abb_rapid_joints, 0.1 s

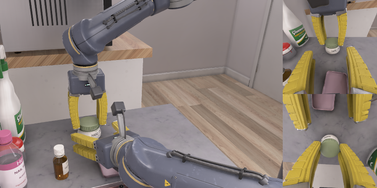R joints 75 -5 -104 43 112 -83 142, 693 59 47, 0 0 -100, 92 38 0, 52. L joints 26 35 -47 83 120 -25 111, 657 126 50, 57 -78 -27, -81 -59 0, 90. Camera 521 706 443, 3 -91 -42, -100 -5 3
T_ROB_R: MoveAbsJ [74.7,-5.0,-103.8,43.0,112.4,-83.5,141.7], vmax, fine, tool0;
T_ROB_R: g_MoveTo 51.7;
T_ROB_L: MoveAbsJ [26.2,34.7,-47.0,83.0,119.9,-25.4,111.0], vmax, fine, tool0;
T_ROB_L: g_MoveTo 90.3;

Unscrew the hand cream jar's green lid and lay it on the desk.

T_ROB_R: MoveAbsJ [76.1,-4.3,-103.5,45.4,113.2,-84.7,143.6], vmax, fine, tool0;
T_ROB_R: g_MoveTo 38.1;
T_ROB_L: MoveAbsJ [26.7,33.7,-47.1,81.9,119.8,-25.5,110.8], vmax, fine, tool0;
T_ROB_L: g_MoveTo 90.0;
